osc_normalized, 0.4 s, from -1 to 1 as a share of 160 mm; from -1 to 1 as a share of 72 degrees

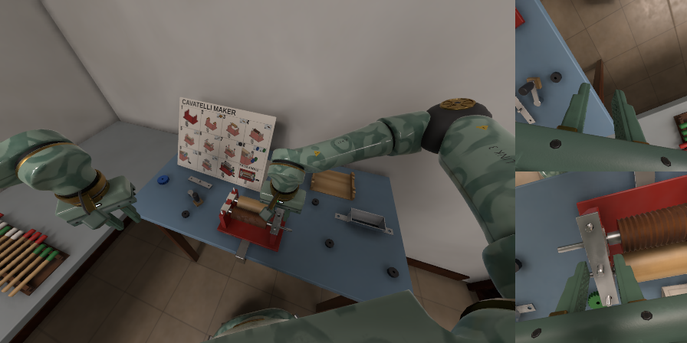R 380 -127 110, -2 0 -100, 50 86 -1, 30. L 393 260 195, 1 -1 -100, -32 95 -1, 28. Base. Camera 145 -15 588, 66 -13 -74, -19 -98 0

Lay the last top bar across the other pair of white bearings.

[-0.003, 0.001, 0.090, 0.000, 0.000, 0.000, 0.35, 0.000, 0.000, 0.000, 0.000, 0.000, 0.000, 0.50, 0.000, 0.000, 0.000]
